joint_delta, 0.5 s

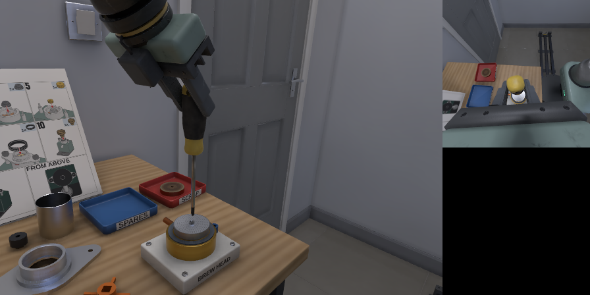R joints -35 14 7 87 -37 102 123, 434 170 254, 10 -66 -74, -99 -16 0, 32. Torso joints 363. Camera 134 433 323, 65 -70 -31, -72 -69 5

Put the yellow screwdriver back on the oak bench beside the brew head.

R588422488533579394188468
